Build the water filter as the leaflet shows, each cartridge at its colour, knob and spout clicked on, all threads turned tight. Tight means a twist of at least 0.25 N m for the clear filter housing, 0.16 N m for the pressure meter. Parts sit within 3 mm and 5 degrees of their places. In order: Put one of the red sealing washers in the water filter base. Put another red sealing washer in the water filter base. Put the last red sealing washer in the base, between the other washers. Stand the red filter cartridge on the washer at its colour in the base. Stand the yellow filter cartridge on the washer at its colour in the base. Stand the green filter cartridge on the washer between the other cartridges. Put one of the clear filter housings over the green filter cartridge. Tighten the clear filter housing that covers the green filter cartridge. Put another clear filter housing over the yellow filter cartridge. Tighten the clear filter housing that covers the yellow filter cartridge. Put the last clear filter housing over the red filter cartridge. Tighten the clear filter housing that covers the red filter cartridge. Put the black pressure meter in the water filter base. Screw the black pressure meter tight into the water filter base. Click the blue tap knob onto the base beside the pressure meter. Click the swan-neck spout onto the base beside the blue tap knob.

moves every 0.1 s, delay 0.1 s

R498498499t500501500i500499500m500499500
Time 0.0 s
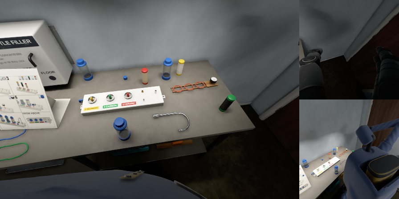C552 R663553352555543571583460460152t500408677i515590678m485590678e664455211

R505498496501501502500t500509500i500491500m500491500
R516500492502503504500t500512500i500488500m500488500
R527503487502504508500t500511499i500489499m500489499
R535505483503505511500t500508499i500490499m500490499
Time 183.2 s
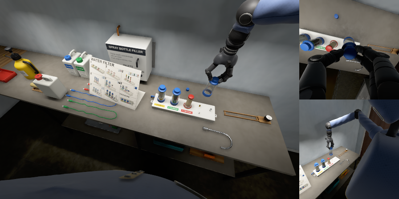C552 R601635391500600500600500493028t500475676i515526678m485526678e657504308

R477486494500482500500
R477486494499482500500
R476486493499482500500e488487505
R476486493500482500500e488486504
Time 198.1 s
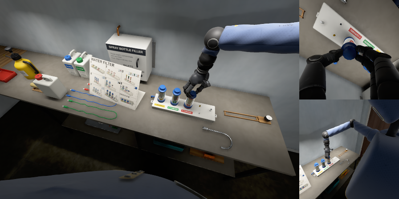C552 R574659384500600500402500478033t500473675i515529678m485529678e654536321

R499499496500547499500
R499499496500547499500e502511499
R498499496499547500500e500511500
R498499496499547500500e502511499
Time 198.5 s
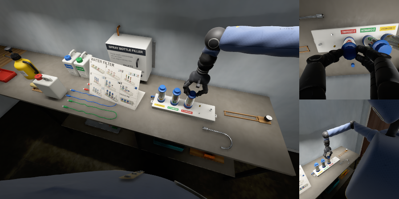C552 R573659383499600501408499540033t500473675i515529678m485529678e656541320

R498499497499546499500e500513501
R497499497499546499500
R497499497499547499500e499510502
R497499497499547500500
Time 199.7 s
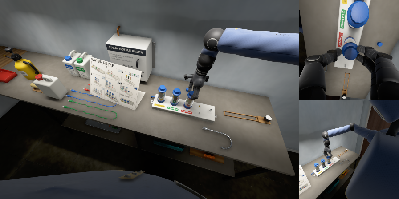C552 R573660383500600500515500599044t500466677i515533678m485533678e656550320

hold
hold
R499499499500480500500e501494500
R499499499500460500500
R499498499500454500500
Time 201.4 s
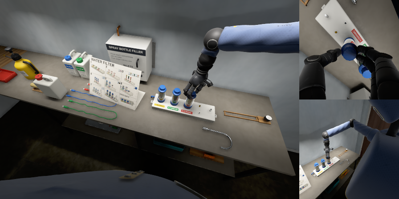C552 R574660384500600500414500448044t500466677i515533678m485533678e653535322

R498498500500451500500e495487502
R498499500500452500500
R497498500500452500500
R498498500500451500500e495489502
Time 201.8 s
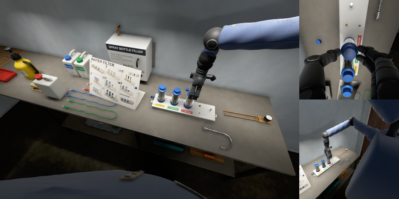C552 R573660384500600500472500404044t500466677i515532678m485533678e651529323

R498498500501451500500
R498498499500451500500e494487502
R497499498500451500500
R497498499500451500500
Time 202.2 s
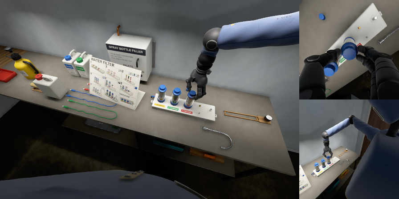C552 R573660384500600500553500415044t500466677i515532678m485533678e648523324

R498499499500451500500e492486503
R498499499500451500500
R498498498500452500500
R499499497500451500500
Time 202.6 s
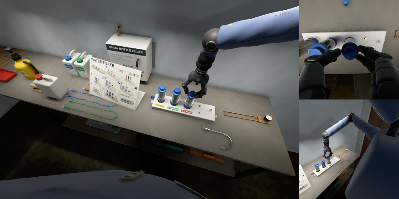C552 R572660384500600500596500473044t500466677i515532678m485533678e644516325

R499498499501451500500e490485502
R498499499500451500500t500504500i500496500m500497500
R499498498500451500500t500511500i500489500m500489500
R499498498500452500500t500506499i500495499m500495499
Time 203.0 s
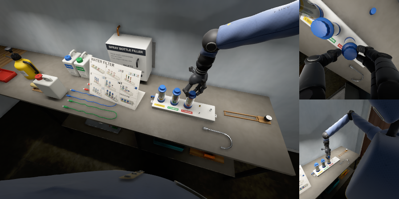C552 R572660383500600500589500546041t500468677i515531679m485531678e640509326

R498498499500466500500t500513495i500488496m500489497
R498499499500486500500t500522490i500480492m500482493
Rt500524490i500477492m500479493
Rt500523490i500478492
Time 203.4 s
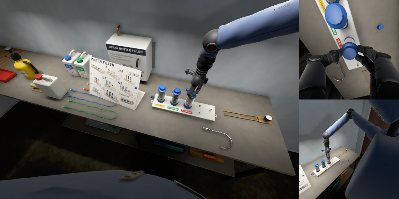C552 R573660383500600500564500577033t500473676i515530678m485529678e637505326

Rt500526489i500475491m500476492
R497498499499516501500
R497498499499536501500e508513499
R497498500500547501500
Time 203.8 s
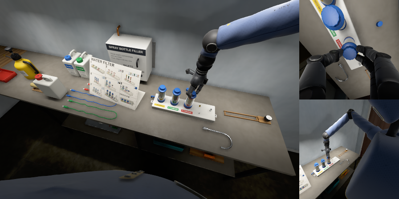C552 R573660383500600500575499566033t500474675i515530678m485529678e638506326

R497498500500549501500
R498498500500550501500
R498498500500550501500e512520498
R498498500500550502500
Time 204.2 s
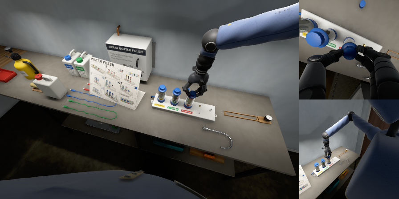C552 R573660383501600501600499508033t500474675i515529679m485529678e642512326

R499498500500550502500e510516497
R499498500500550501500
R499498500501549501500
R500498500501549501500
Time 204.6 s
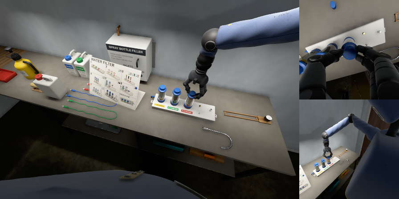C552 R573660384501600499571499430033t500474675i515530679m485529678e645519325

R500498499501549501500e511517495
R500498499501549501500
R500499499501549500500
R500499498501549500500e509516496
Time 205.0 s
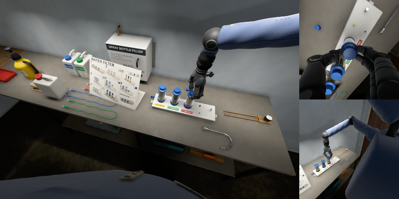C552 R573660384500600499505499400033t500473675i515529678m485529678e649526324

R500498498502549500500
R500498497502548500500
R500499497501549499500e506514497
R500499497500549499500
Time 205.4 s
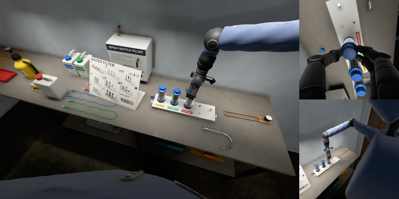C552 R573660384499600500444499417033t500473676i515529678m485529678e652533322

R500499497501549499500
R500499496501548499500e505512497
R500499496500547499500e502508499
R499499496500547499500
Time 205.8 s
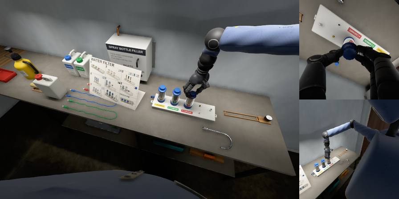C552 R573660384499600500401499486033t500474675i515529678m485529678e654538321

R499499496500546498500
R498499496499546498500
R498499496499546499500e500509501
R498499496499547499500
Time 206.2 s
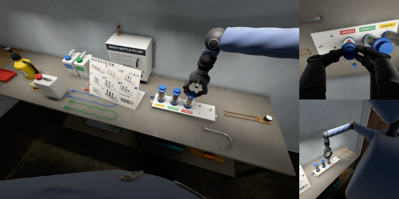C552 R573660383499600500416499554033t500474675i515529679m485529678e656543320

R497499496499547499500
R497499496499546499500
R497499497499546499500e498509502
R497499497498547499500
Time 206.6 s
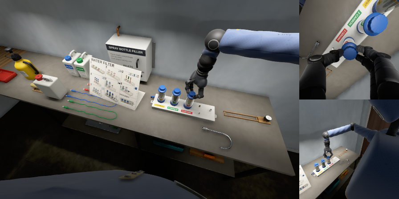C552 R573661383499600501471498596033t500474675i515530679m485530678e657548319

R497499498498539499500
R499499498498520499500
hold
R503499498499503499500
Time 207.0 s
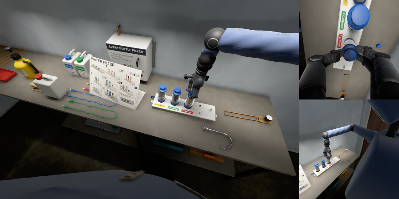C552 R572660383499600501513499599032t500475675i515528679m485532679e657550319

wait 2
Rt500521491i500479492m500476492
Rt500510496i500488495m500485495
Rt500496501i500500499m500497499
Rt500490502i500505500m500502499
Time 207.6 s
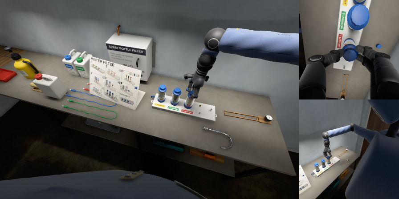C552 R572660383499600501513499599032t500475675i515528678m485532679e657550319

Rt500489502i500505500
Ri500504500
Rt500498500
Ri500501500
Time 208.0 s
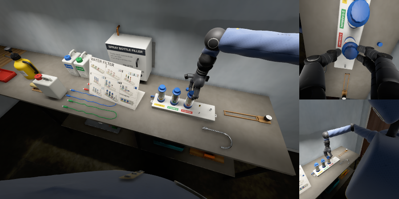C552 R573660383499600500515500599046t500465677i515533678m485533678e656550320

R498499499500491500500i500499500
R498499499500472500500
R499499499500457499500e499490502
R499499499500453499500
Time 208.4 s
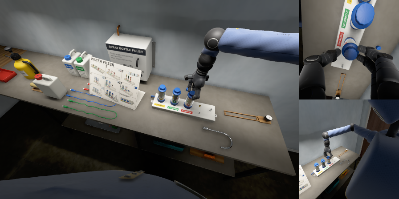C552 R573660383499600500496500600046t500465677i515534678m485534678e656549320

R498498500500454500500
R498499499500468500500e500494500
hold
R499498499500498500500
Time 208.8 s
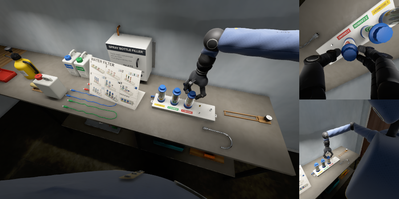C552 R573660383500600500438500578046t500465677i515533678m485534678e655545321

hold
hold
R497483500500499500500e496474502
R494468501500497500500t500497500i500503500m500503500e492450503
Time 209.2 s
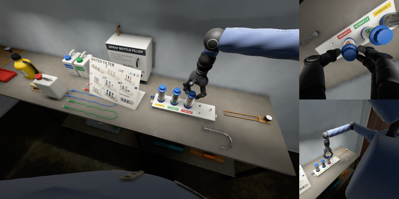C552 R573660383500600500436500577046t500465677i515533678m485534678e655544321

R486465503503491499500e486445505
R480475503504485499500t500498500e485462506
R478483505505482499500e488480506
R478492505506482499500e492492505
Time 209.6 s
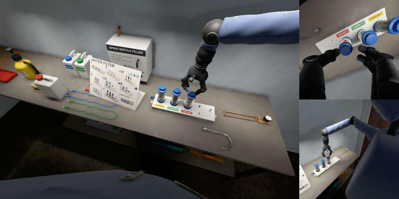C552 R568650384500600504427498568051t500462677i515536678m485536678e650525323

R478497505506482499500e490497507
R477497505506482499500e490497507
R476497505505482498500
R476497505504482498500
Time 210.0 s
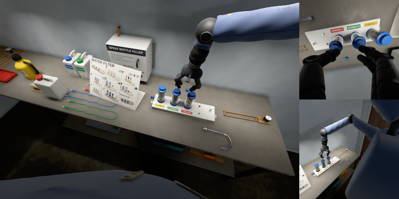C552 R558648387500599512411494545051t500462677i515536678m485536678e645521326

R476498506503481498500
R476498506501481498500
R477498506499482498500
R476498507497482497500e478497514
